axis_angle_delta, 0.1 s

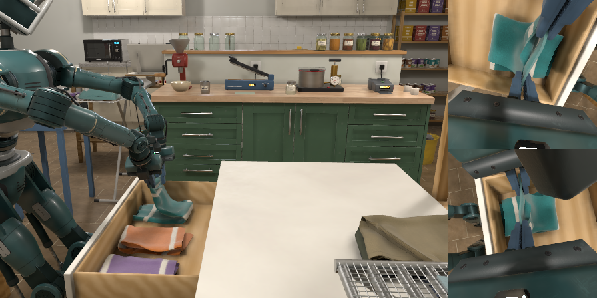R 482 -37 811, 8 51 -86, 100 0 9, 3. L 498 51 791, 9 -12 -99, -100 1 -9, 7. Base. Camera 794 -1320 1312, -5 96 -28, 100 5 0

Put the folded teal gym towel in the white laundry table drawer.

right position: -0.8 0.1 -1.0; rotation: 0.06 1.00 -0.01 0.4; gripper: 0.0
left position: -0.8 0.1 -1.0; rotation: -0.05 1.00 0.00 0.5; gripper: 0.5
